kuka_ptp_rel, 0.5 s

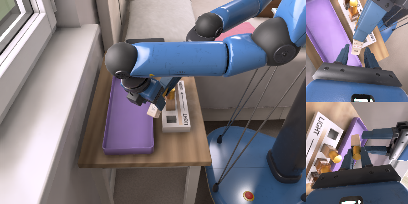R joints -43 -3 94 -10 -47 88, 460 103 135, 60 39 -70, 42 59 69, 25. L joints 2 19 73 23 -108 57, 490 147 129, -27 -38 -88, -82 58 0, 46. Torso joints 740. Base. Camera 486 694 626, 1 -74 -67, -100 1 -2

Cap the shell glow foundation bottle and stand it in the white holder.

R: PTP_REL {A1 -0.88, A2 4.58, A3 0.61, A4 3.26, A5 -15.99, A6 -15.16}
R: GRIP(0.0)
L: PTP_REL {A1 1.72, A2 -0.60, A3 5.06, A4 -4.87, A5 -1.50, A6 -1.65}
